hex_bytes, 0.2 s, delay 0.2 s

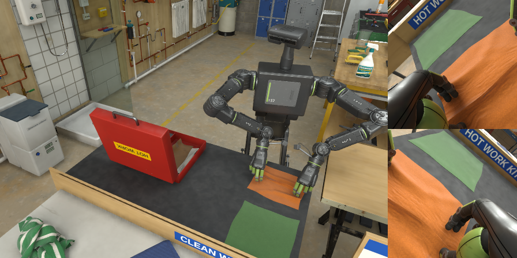R 344 980 1033, 5 100 -3, -40 -1 -92, 32, tips 15 23 124, 23 68 126, 7 73 126, -10 40 66, -22 39 59. L 510 981 938, -4 100 1, 61 1 79, 43, tips 15 -17 124, 24 -75 125, 6 -75 126, -10 -40 66, -22 -39 60. Base. Camera 996, 0 56 83, 100 -1 0

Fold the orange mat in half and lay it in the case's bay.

8047EF7FF800800800E608018228018007C280180080080080080080080080080080480F801800800800973800800800800800800800800800800800800800800800800800800
